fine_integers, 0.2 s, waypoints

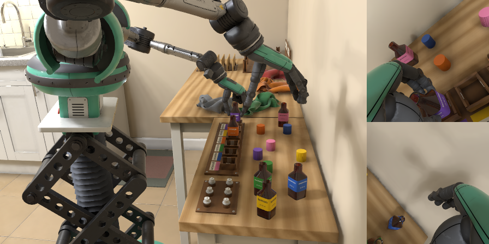R 467 -278 266, 0 0 -100, 100 0 0, 96, tips 15 -12 123, 21 106 124, 4 106 125, -13 107 122, -28 104 102. L 489 203 66, -1 0 -100, -96 29 1, 29, tips 15 -25 124, 24 -69 125, 6 -69 125, -11 -42 56, -22 -42 51. Camera 199 -1050 524, 7 93 -35, 99 -10 -7
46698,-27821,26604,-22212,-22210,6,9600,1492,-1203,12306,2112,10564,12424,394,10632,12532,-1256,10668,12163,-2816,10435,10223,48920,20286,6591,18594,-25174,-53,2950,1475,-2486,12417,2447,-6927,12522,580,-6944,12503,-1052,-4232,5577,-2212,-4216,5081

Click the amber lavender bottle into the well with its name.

46687,-27834,26600,-22214,-22208,-1,9600,1492,-1200,12307,2112,10562,12425,393,10631,12533,-1256,10666,12164,-2816,10434,10224,48936,20296,5259,18606,-25171,-40,1482,1891,-5817,11144,2197,-5180,12017,538,-5238,11807,-1074,-4254,5559,-2167,-4216,5069
